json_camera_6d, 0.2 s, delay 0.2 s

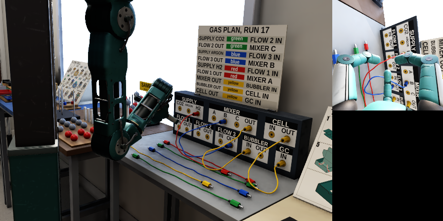R 2 23 1296, 34 24 91, 84 -51 -18, 37, tips 0 -27 136, 23 13 136, -23 13 136. Base. Camera 456, 3 -97 -22
{"arm": {"position": [0.002, 0.023, 1.296], "rotation": [-0.425, -0.822, 0.380, 0.839, -0.515, -0.175], "gripper": 0.037, "thumb": [0.000, -0.027, 0.136], "index": [0.023, 0.013, 0.136], "middle": [-0.023, 0.013, 0.136]}, "base": [0.000, 0.000, 0.000]}

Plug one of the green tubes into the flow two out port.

{"arm": {"position": [-0.018, 0.099, 1.310], "rotation": [-0.475, -0.799, 0.369, 0.880, -0.433, 0.197], "gripper": 0.037, "thumb": [0.000, -0.027, 0.136], "index": [0.023, 0.014, 0.136], "middle": [-0.023, 0.014, 0.136]}, "base": [0.000, 0.000, 0.000]}
